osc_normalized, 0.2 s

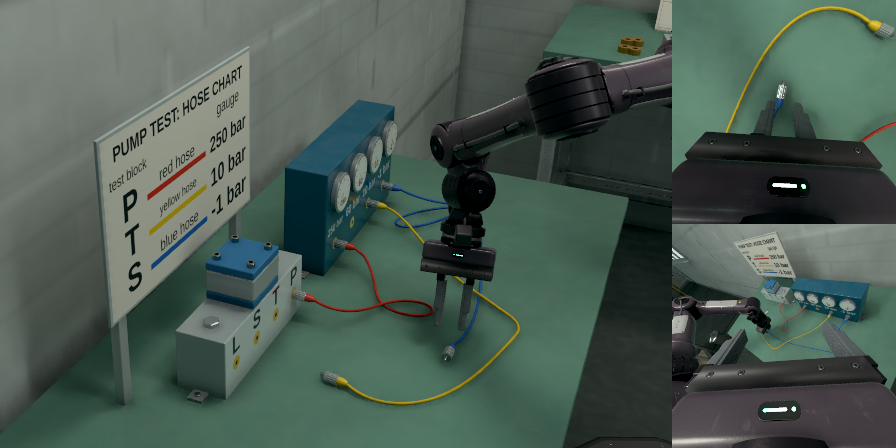R 361 -59 513, 44 75 -50, 66 -64 -38, 110. L 355 432 52, -10 37 -92, 97 26 0, 26. Base. Camera -76 1661 887, 41 -79 -46, -88 -48 4

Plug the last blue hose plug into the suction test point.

[-0.002, 0.001, 0.001, 0.000, 0.000, 0.000, -1.00, -0.043, 0.060, -0.104, 0.002, -0.001, -0.129, 0.52, 0.000, 0.000, 0.000]
